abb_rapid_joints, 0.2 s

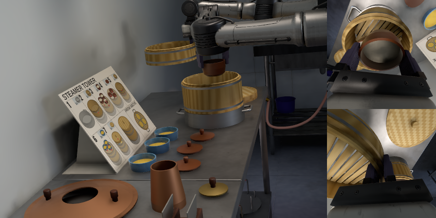R joints 86 38 -72 50 77 -100 -101, 674 -418 254, 0 0 -100, -93 -36 0, 13. L joints 88 -1 -83 78 86 -96 24, 508 -115 241, 1 0 -100, 82 58 1, 86. Torso joints 291. Base. Camera 26 1503 557, 39 -88 -27, -92 -36 -13
T_ROB_R: MoveAbsJ [86.2,38.3,-72.0,49.7,77.5,-100.0,-101.2], vmax, fine, tool0;
T_ROB_R: g_MoveTo 13.0;
T_ROB_L: MoveAbsJ [88.2,-1.0,-83.4,78.1,86.4,-96.0,24.0], vmax, fine, tool0;
T_ROB_L: g_MoveTo 86.1;
Set_torso [291.0];
Set_base [0.0,0.0,0.0];

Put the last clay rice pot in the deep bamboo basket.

T_ROB_R: MoveAbsJ [85.8,38.5,-71.8,50.0,77.4,-99.1,-101.2], vmax, fine, tool0;
T_ROB_R: g_MoveTo 0.0;
T_ROB_L: MoveAbsJ [83.7,-1.1,-86.5,77.6,82.8,-92.1,23.5], vmax, fine, tool0;
T_ROB_L: g_MoveTo 75.0;
Set_torso [296.3];
Set_base [0.0,-0.1,0.0];
